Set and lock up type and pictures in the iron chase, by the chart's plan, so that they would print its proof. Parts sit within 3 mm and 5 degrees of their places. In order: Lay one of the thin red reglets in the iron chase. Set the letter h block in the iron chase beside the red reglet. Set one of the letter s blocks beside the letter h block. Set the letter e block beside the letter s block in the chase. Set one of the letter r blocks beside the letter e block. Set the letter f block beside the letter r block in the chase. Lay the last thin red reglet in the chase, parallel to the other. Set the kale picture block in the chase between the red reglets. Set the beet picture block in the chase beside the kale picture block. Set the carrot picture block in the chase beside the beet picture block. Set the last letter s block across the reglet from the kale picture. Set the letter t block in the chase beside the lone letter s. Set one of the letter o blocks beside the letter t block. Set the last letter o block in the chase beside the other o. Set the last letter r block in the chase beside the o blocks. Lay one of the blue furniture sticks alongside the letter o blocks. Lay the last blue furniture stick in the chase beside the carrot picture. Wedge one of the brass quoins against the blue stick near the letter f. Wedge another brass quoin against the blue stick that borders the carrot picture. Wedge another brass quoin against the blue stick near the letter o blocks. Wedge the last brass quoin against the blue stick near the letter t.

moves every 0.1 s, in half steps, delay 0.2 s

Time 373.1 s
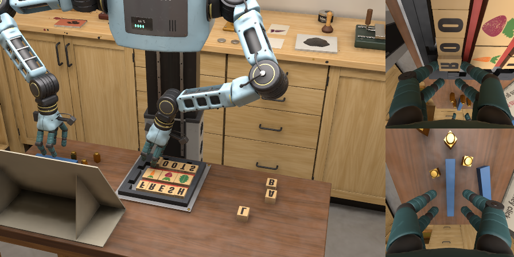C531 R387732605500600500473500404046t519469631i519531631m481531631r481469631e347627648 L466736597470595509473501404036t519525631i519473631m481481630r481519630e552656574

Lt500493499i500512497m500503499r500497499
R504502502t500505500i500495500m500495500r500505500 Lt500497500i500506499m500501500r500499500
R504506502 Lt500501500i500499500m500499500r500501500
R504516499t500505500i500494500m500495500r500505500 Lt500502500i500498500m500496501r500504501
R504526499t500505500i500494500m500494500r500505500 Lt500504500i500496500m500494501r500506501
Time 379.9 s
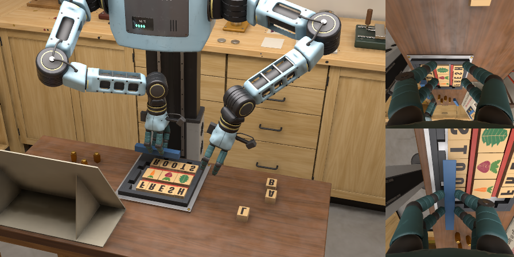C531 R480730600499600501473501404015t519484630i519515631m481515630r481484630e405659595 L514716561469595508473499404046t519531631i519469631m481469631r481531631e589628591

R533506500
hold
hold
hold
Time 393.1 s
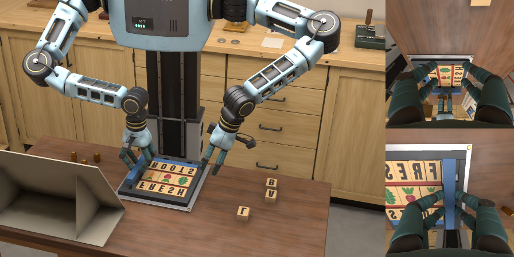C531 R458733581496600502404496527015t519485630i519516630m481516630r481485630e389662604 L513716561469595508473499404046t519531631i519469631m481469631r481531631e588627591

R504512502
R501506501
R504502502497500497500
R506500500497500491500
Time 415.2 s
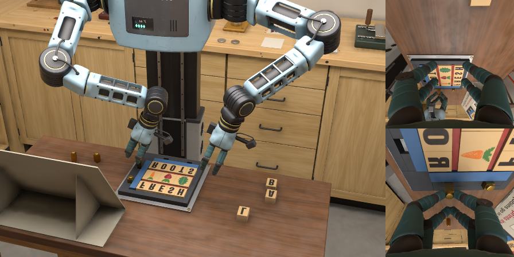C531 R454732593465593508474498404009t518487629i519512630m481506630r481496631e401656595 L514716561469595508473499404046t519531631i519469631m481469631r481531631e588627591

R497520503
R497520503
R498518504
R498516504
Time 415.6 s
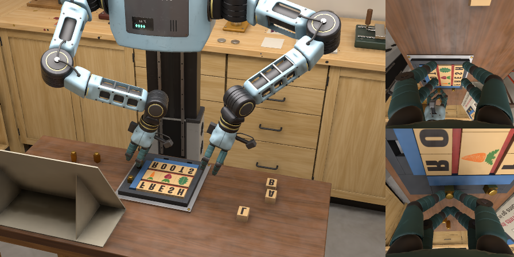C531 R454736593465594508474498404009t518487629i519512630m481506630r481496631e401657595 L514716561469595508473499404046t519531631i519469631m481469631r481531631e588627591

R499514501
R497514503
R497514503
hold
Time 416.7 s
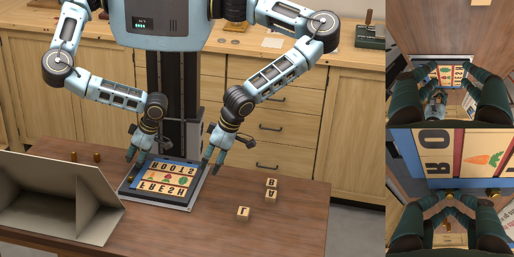C531 R454736593466594508474498404009t519487629i519513629m481506630r481496631e401658595 L513716561469595508473499404046t519531631i519469631m481469631r481531631e588628591

hold
hold
hold
R499496501t500511495i500482492m500481490r500519489
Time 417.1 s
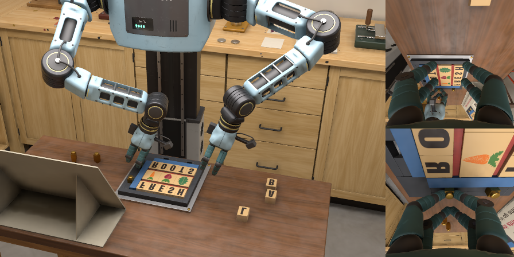C531 R454736593465593508474499403009t519487629i519513629m481506630r481496631e402658595 L514716561469595508473499404046t519531631i519469631m481469631r481531631e588628591

R499498501t499500500i500499500m500501500r500501500
Rt500498500i500502500m500502500r500498500
Rt500496500i500504500m500504500r500496500
R499486501t500495501i500506500m500510500r500489500
R497474503500502500500t500493501i500506501m500510500r500487500
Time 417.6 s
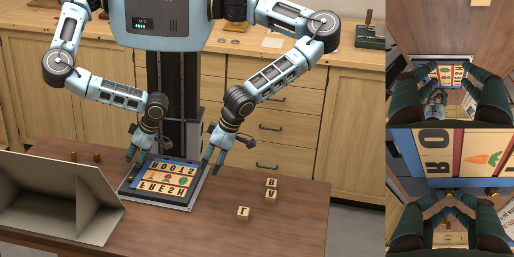C531 R454736593465594508474498404015t519484630i519515630m481509631r481494631e402657595 L514716561469595508473499404046t519531631i519469631m481469631r481531631e588627591

R486462508500508500500t500497501i500502501
R470458514500518500500t500501501m500504500
R447462522500534500500m500502500
R424470530500548500500t500501500i500501500
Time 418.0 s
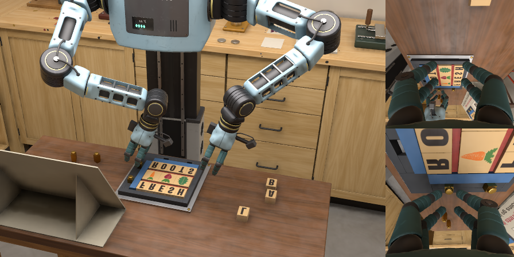C531 R453732593466594509471498404025t519479631i519520631m481518631r481482631e398655595 L514716561469595508473499404046t519531631i519469631m481469631r481531631e588627591

R401476540500564500500i500501500m500501500
R384480545500576500500
R374484552500584500500
R371490552500586500500
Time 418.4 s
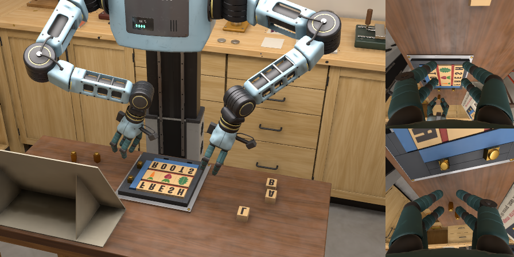C531 R438726599472594519441498419023t519480631i519520631m481519631r481481631e381653601 L513716561469595508473499404046t519531631i519469631m481469631r481531631e588627591

R371500552500586500500
R374508549503584500500
R385512544503576500500
R401514537500566500500
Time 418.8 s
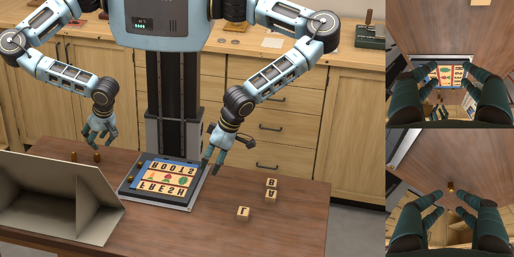C531 R417725607485594530409499458024t519480631i519520631m481520631r481481631e360646620 L513716561469595508473499404046t519531631i519469631m481469631r481531631e588627591

R424512530500552500500
R445510521499538501500
R468506513500522500500
hold
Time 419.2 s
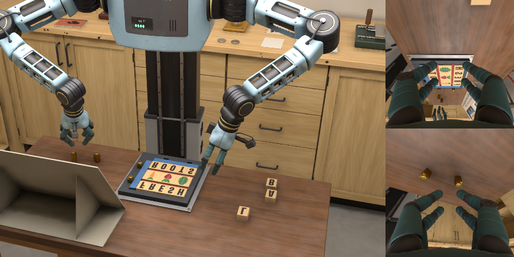C531 R403727612496594534401500488024t519480631i519520631m481520631r481481631e352639635 L513716561469595508473499404046t519531631i519469631m481469631r481531631e588627591

hold
hold
hold
R501516501
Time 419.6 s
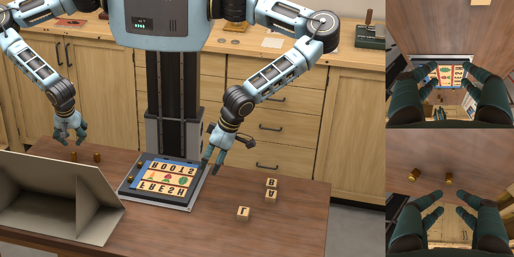C531 R401728613498594534400500495024t519480631i519520631m481520631r481481631e351638637 L513716561469595508473499404046t519531631i519469631m481469631r481531631e588627591

R501534501
R503544500501498501500
R503542500
R501536501
R501528501
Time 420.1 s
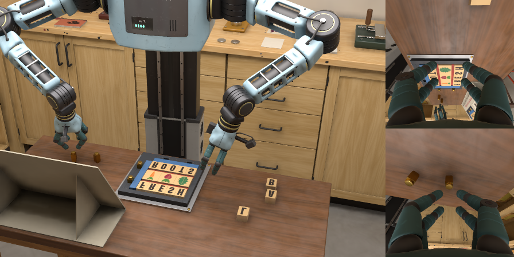C531 R401733613498594535400500494024t519480631i519520631m481520631r481481631e353642635 L513716561470595508473499404046t519531631i519469631m481469631r481531631e588627591

hold
hold
hold
R500500503
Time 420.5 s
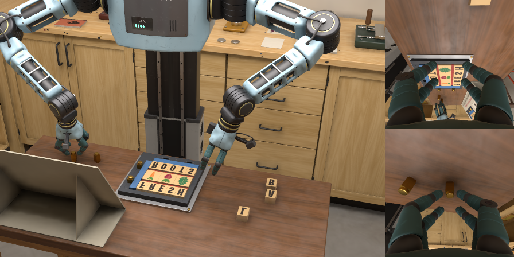C531 R401738612497594535400499494024t519480631i519520631m481520631r481481631e354643634 L513716561469595508473499404046t519531631i519469631m481469631r481531631e588627591

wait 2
Rt500504500i500495500m500495500r500505500
hold
Rt500504500i500495500m500495500r500505500
Rt500504500i500495500m500495500r500506500
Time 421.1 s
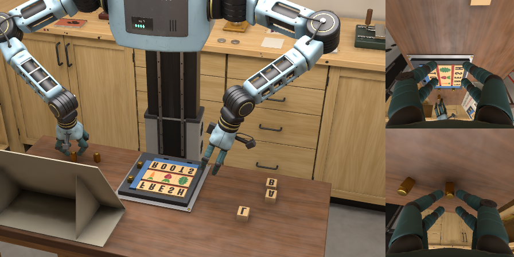C531 R401738613497594535400499494017t519484631i519516631m481516631r481484631e354643634 L513716561469595508473499404046t519531631i519469631m481469631r481531631e588627591

Rt500504500i500495500m500495500r500505500
Rt500499500i500500499m500495500r500505500
Rt500499500i500500499m500495500r500506500
Rm500495500r500506500
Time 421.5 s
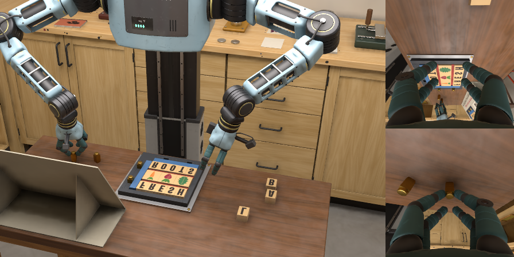C531 R401738612497594535400499494014t519485631i519515632m481511631r481489631e354643634 L513716561469595508473499404046t519531631i519469631m481469631r481531631e588627591

Rm500495500r500505500
Rt500505498i500493498m500494497r500506497
Rt500514494i500479491m500481489r500519488
Rt500522489i500468482m500470479r500530478
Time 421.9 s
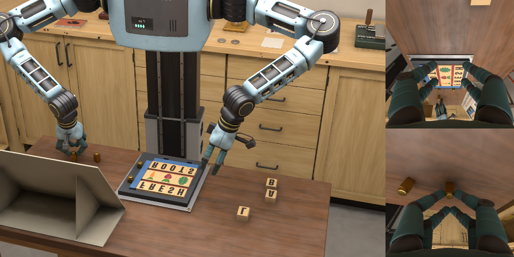C531 R401738613497594535400499494012t519486630i519514631m481507631r481494631e354643634 L513716561469595508473499404046t519531631i519469631m481469631r481531631e588627591

Rt500523488i500466478m500468476r500532475
hold
Rr500531476
hold
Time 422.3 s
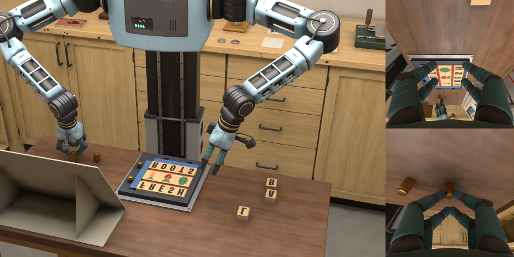C531 R401738613497594535400499494009t519487630i519513630m481505630r481496630e354643634 L513716561469595508473499404046t519531631i519469631m481469631r481531631e588627591

R501484501
R501458501
R508436500
R523426501499502499500
R545432499500506500500
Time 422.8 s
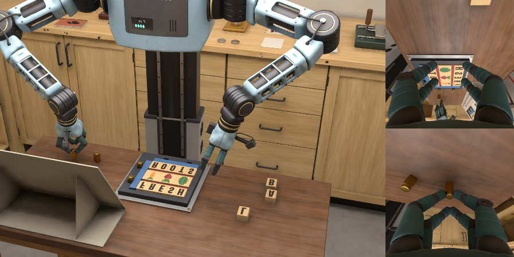C531 R402731612497594534400499494009t519487630i519513630m481505630r481496630e352641635 L513716561469595508473499404046t519531631i519469631m481469631r481531631e588627591

R574450497500510500500
R602464492500512500500
R628474490500516500500
R643478490500518500500
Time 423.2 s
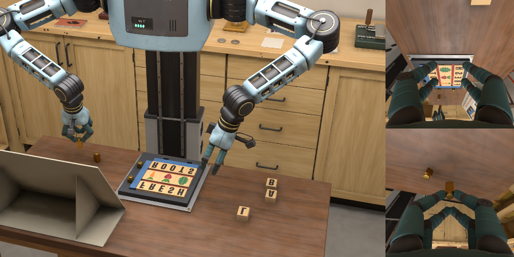C531 R414723612499594534400499499009t519487630i519513630m481505630r481496630e354642632 L513716561470595508473499404046t519531631i519469631m481469631r481531631e588627591

R652484490500520500500
R655492490500520500500
R656498492500520497500
R653506491500518497500
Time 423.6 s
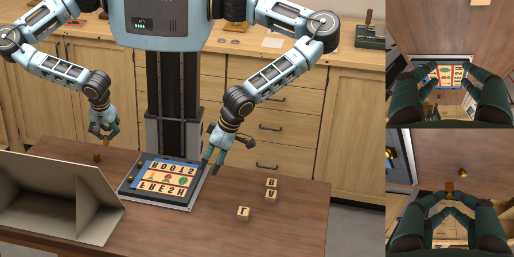C531 R440721610502594534401498511009t519487630i519513630m481505630r481496630e366652617 L513716561470595508473499404046t519531631i519469631m481469631r481531631e588627591

R653514491499518499500
R645520491499518499500
R632520492499518499500
R606520494497514497500
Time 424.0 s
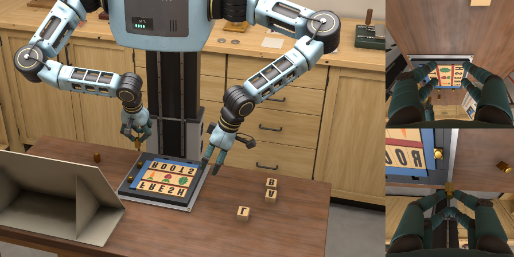C531 R465723608506594535402498521009t519487630i519513630m481505630r481496630e385662606 L514716561470595508473499404046t519531631i519469631m481469631r481531631e588627591

R578516496497512497500
R548510499
R524506499
hold
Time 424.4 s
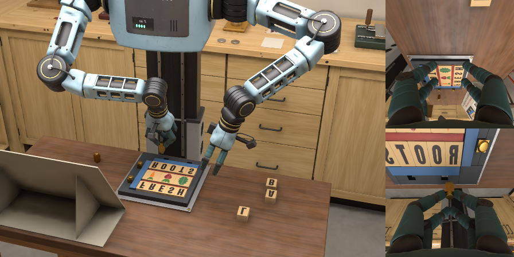C531 R478725607508594534404499526009t519487630i519513630m481505630r481496630e398666603 L514716561469595508473499404046t519531631i519469631m481469631r481531631e588627591

hold
hold
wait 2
R497500503
R496500504t500521489i500466477
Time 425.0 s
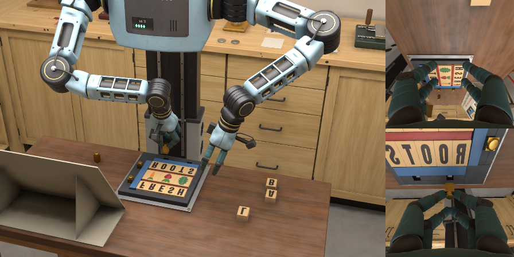C531 R479726607509594533404499527009t519487630i519513630m481505630r481496630e400666603 L514716561469595508473499404046t519531631i519469631m481469631r481531631e588627591

hold
hold
hold
R497508500503500500500
R499518499506500500500
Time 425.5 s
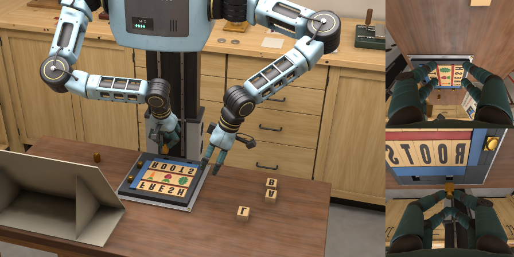C531 R479726607509594533404500527009t519487630i519513630m481505630r481496630e399666603 L514716561469595508473499404046t519531631i519469631m481469631r481531631e588627591

R499526499
R499526499
R497520500
R497512500
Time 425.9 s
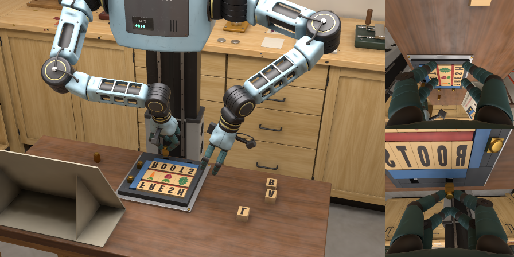C531 R479729607509593536404499527009t519487630i519513630m481505630r481496630e400667604 L514716561469595508473499404046t519531631i519469631m481469631r481531631e588627591

R497506500
R499506499
R497510500
R499514501
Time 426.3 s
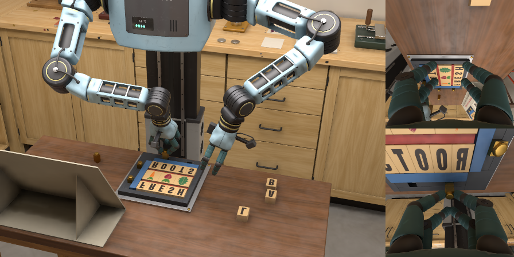C531 R479731606509593536404499527009t519487630i519513630m481505630r481496630e400667604 L514716561469595508473499404046t519531631i519469631m481469631r481531631e588627591

R499518501
R499520501
R499520501
R500518503
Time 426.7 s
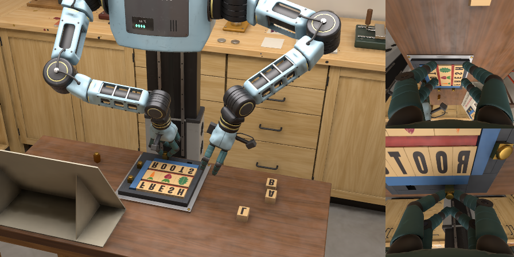C531 R479734606509593536404499527009t519487630i519513630m481505630r481496630e401668605 L514716561469595508473499404046t519531631i519469631m481469631r481531631e588627591

R499516501
R497514503
R497514503
R499514501
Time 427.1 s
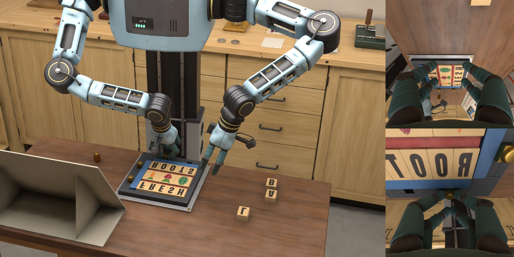C531 R479736606509593535404499527009t518488629i519513630m481505630r481496630e402668605 L513716561469595508473499404046t519531631i519469631m481469631r481531631e588627591

hold
Rt500521489i500467479
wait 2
R497504500
R499498501
R499494501
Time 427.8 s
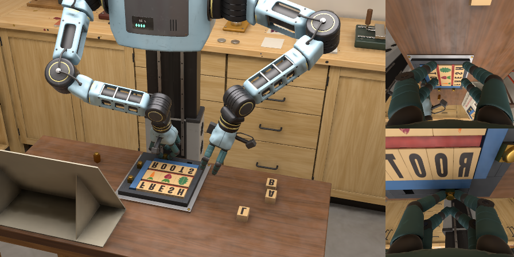C531 R479736606508593535404499527009t518488629i519513630m481505630r481496630e402668605 L513716561469595508473499404046t519531631i519469631m481469631r481531631e588628591

R499492501
hold
hold
hold
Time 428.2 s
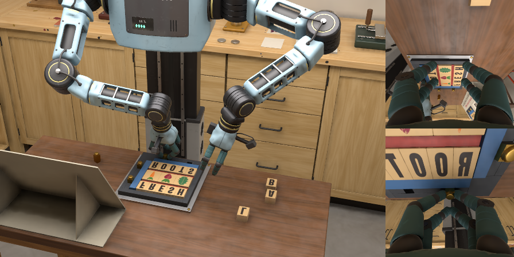C531 R479736606509593536404498527009t518488629i519513630m481505630r481496630e402669605 L514716561469595508473499404046t519531631i519469631m481469631r481531631e588628591

R499496501500500500500t500511495i500481491m500483490r500517490
R499498501t499500500i500500499m500499500r500499500
Rt500498500i500502500m500502500r500498500
Rt500496500i500504500m500504500r500496500
R497486503t500494500i500505500m500511500r500490500
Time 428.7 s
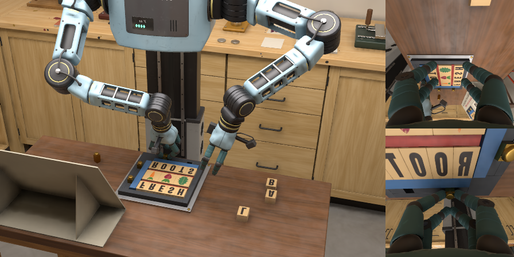C531 R479736606508593536404498527014t518486630i519516630m481508631r481493630e402668605 L514716561469595508473499404046t519531631i519469631m481469631r481531631e588627591

R494474503t500494501i500506500m500511500r500489500
R484464504500492500500t500498501i500502500r500490500
R469460505500484500500i500500501r500494501
R442464508500470500500
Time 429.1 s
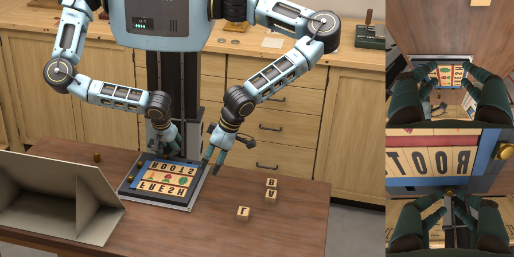C531 R478732606508593536404498526025t518480630i519521630m481517631r481484630e400667604 L514716561469595508473499404046t519531631i519469631m481469631r481531631e588627591

R416470510500456500500t500500501m500501501
R389476510500442500500
R369480512500430500500
R358484512500424500500
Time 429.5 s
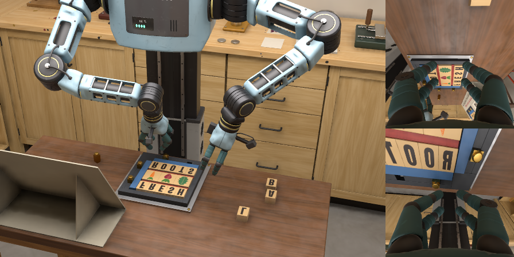C531 R463727607499593536400499499023t518481631i519520631m481519631r481480631e392663603 L514716561469595508473499404046t519531631i519469631m481469631r481531631e588627591

R354490513500422500500
R352498512500420500500
R357506510500422500500
R367512509501428501500
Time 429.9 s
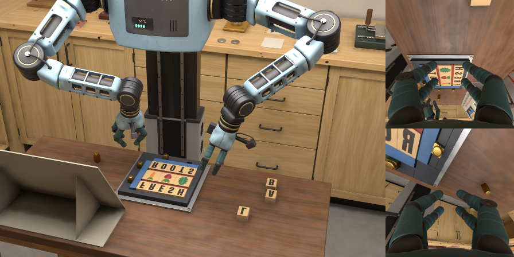C531 R439725608485594531410500456023t518481631i519520631m481519631r481480631e377654606 L513716561469595508473499404046t519531631i519469631m481469631r481531631e588627591

R385514509501438501500
R411514507501452501500
R436510505500464500500
R462506503
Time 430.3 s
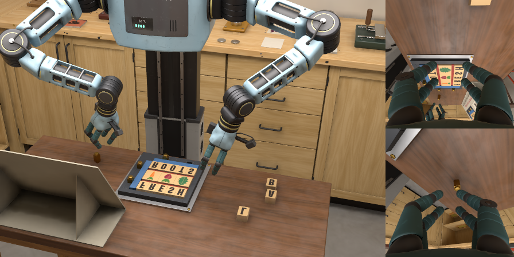C531 R420727609475594524430500428023t518481631i519520631m481519631r481480631e366647612 L513716561469595508473499404046t519531631i519469631m481469631r481531631e588627591

R483502502500490500500
hold
R499500501
hold
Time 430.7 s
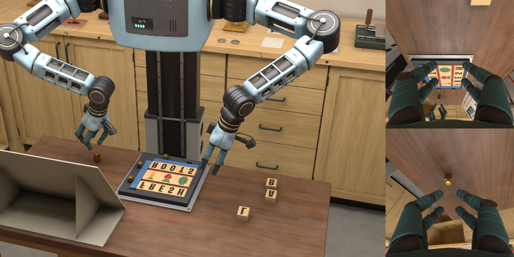C531 R417728609474594522435500424023t518481631i519520631m481519631r481480631e364645614 L513716561469595508473499404046t519531631i519469631m481469631r481531631e588627591

hold
R500518503
R500534506
R501544507
R501542507
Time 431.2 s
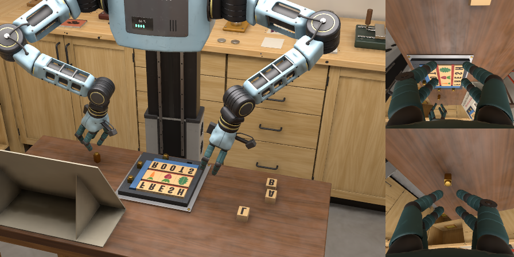C531 R417730609474594523435500424023t518481631i519520631m481519631r481480631e364646614 L513716561469595508473499404046t519531631i519469631m481469631r481531631e588627591

R503536506499500501500
R501528504
R500518503
hold
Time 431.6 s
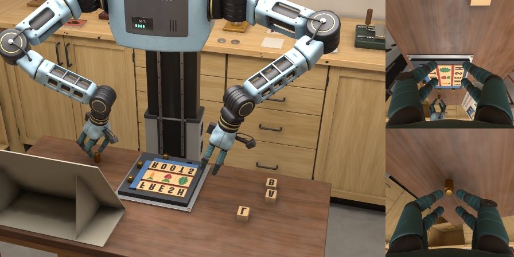C531 R418737610473594522435500424023t518481631i519520631m481519631r481480631e367649613 L513716561469595508473499404046t519531631i519469631m481469631r481531631e588627591

hold
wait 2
Rt500506500i500495500m500494500r500506500
R500498503
Rt500506500i500495500m500494500r500506500
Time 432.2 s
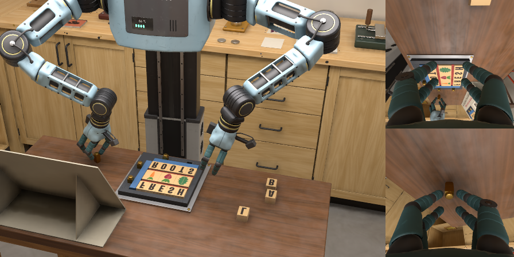C531 R417738610473594522435500424021t518482631i519519631m481518631r481481631e367650613 L513716561469595508473499404046t519531631i519469631m481469631r481531631e588627591

Rt500506500i500495500m500494500r500506500
Rt501501500i500499500m500494500r500506500
Rm500494499r500506499
Rm500494500r500506500
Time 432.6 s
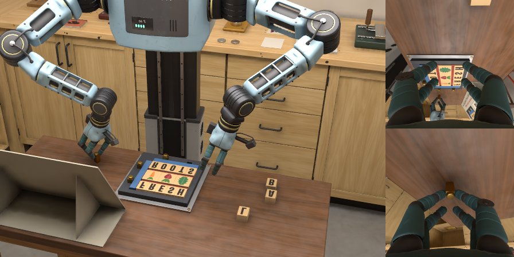C531 R418738610473594522435500424013t518487632i519516632m481511632r481489631e367650613 L513716561469595508473499404046t519531631i519469631m481469631r481531631e588627591

Rt500504499i500496499m500498499r500502499
Rt500513495i500483493m500486493r500514493
Rt500521489i500470484m500474483r500526483
Rt500526485i500462476m500468476r500532476
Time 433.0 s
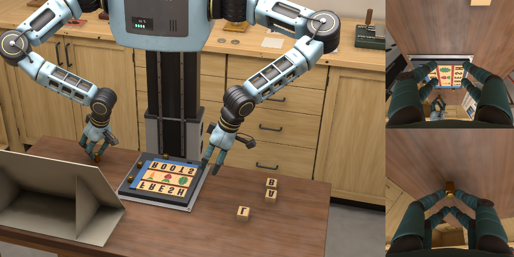C531 R417738610473594522435500424013t519487632i519516632m481507631r481493631e367650613 L513716561469595508473499404046t519531631i519469631m481469631r481531631e588627591

Rt500524486r500531477
hold
hold
Ri500462475
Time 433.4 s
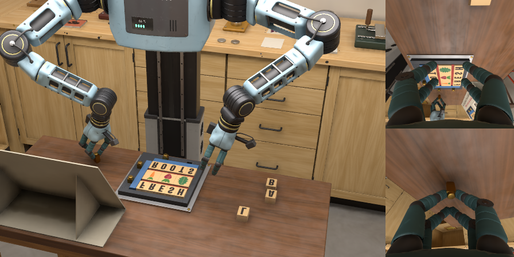C531 R417738610473594522435500424009t519490630i519515631m481505630r481495630e367650613 L513716561469595508473499404046t519531631i519469631m481469631r481531631e588627591

hold
R500484500
R500458500
R508436500500502500500
R523424501500508500500
R547432500500520500500
